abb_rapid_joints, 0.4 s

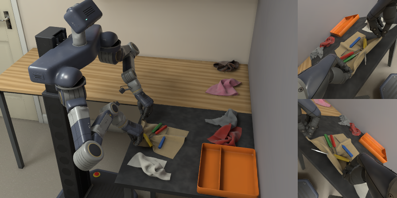R joints 50 64 -123 135 13 -75 82, 306 -61 50, -3 9 -100, 94 34 0, 0, tips 16 37 125, 22 49 125, 8 48 126, -13 47 122, -28 49 109. L joints 85 66 -135 142 11 -61 63, 287 143 53, -2 -8 -100, -96 28 0, 0, tips 16 -44 124, 24 -51 126, 4 -46 125, -13 -47 122, -27 -49 109. Torso joints 535. Base. Camera 761 -1295 1129, -25 81 -54, 96 29 -1
T_ROB_R: MoveAbsJ [49.5,63.7,-123.2,134.9,13.0,-75.0,81.7], vmax, fine, tool0;
T_ROB_R: g_MoveTo 0.0;
T_ROB_R: Set_thumb [16.1,37.0,125.0];
T_ROB_R: Set_index [21.9,49.2,125.3];
T_ROB_R: Set_middle [8.0,48.1,125.7];
T_ROB_R: Set_ring [-12.7,46.5,121.8];
T_ROB_R: Set_little [-27.5,48.8,109.1];
T_ROB_L: MoveAbsJ [85.0,66.1,-134.7,141.9,10.7,-61.4,62.9], vmax, fine, tool0;
T_ROB_L: g_MoveTo 0.0;
T_ROB_L: Set_thumb [15.7,-44.5,123.9];
T_ROB_L: Set_index [23.9,-50.5,125.8];
T_ROB_L: Set_middle [4.1,-46.1,124.6];
T_ROB_L: Set_ring [-12.8,-46.6,121.8];
T_ROB_L: Set_little [-27.1,-48.9,109.3];
Set_torso [534.9];
Set_base [0.0,0.0,0.0];

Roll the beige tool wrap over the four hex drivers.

T_ROB_R: MoveAbsJ [50.5,62.3,-129.1,133.3,7.3,-73.1,84.2], vmax, fine, tool0;
T_ROB_R: Set_thumb [19.9,73.8,106.3];
T_ROB_R: Set_index [18.3,28.9,115.5];
T_ROB_R: Set_middle [4.6,37.7,120.2];
T_ROB_R: Set_ring [-12.7,47.2,121.8];
T_ROB_R: Set_little [-27.4,48.8,109.1];
T_ROB_L: MoveAbsJ [87.5,64.1,-141.5,139.2,3.9,-58.5,64.0], vmax, fine, tool0;
T_ROB_L: Set_thumb [17.2,-63.9,114.6];
T_ROB_L: Set_index [19.6,-36.0,120.1];
T_ROB_L: Set_middle [5.0,-41.4,122.6];
T_ROB_L: Set_ring [-12.8,-46.5,121.8];
